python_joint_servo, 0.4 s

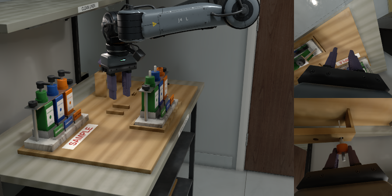R joints -4 7 -9 79 -10 -28 5, 523 -193 165, 68 19 -70, -27 96 -1, 32. L joints -23 -5 19 111 -59 -87 2, 262 273 201, 0 0 -100, 62 79 0, 37. Torso joints 787. Base. Camera -142 1289 580, 28 -90 -34, -95 -30 0
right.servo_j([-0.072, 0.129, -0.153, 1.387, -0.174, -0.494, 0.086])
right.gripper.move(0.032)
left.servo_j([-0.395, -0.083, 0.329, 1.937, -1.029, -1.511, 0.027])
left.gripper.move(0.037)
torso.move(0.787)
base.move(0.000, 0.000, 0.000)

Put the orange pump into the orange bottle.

right.servo_j([-0.131, 0.149, -0.119, 1.665, -0.239, -0.705, 0.154])
right.gripper.move(0.000)
